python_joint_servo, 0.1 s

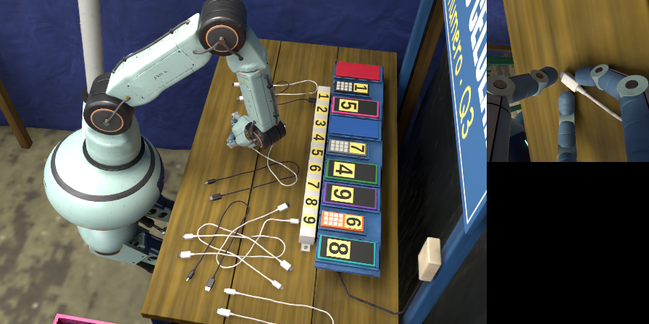R joints 11 36 124 53 53 12, 292 94 17, -25 67 -70, 23 -66 -71, 22, tips 0 -20 146, 16 8 145, -17 8 145. Torso joints 243. Base. Camera 164 -978 1232, 8 61 -78, 99 -15 -1
arm.servo_j([0.185, 0.623, 2.168, 0.917, 0.929, 0.201])
arm.gripper.move(0.022)
arm.move_thumb(0.000, -0.020, 0.146)
arm.move_index(0.016, 0.008, 0.145)
arm.move_middle(-0.017, 0.008, 0.145)
torso.move(0.243)
base.move(0.000, 0.000, 0.000)

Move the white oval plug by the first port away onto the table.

arm.servo_j([0.185, 0.627, 2.166, 0.918, 0.926, 0.201])
arm.gripper.move(0.039)
arm.move_thumb(0.000, -0.023, 0.146)
arm.move_index(0.025, 0.018, 0.148)
arm.move_middle(-0.024, 0.017, 0.147)
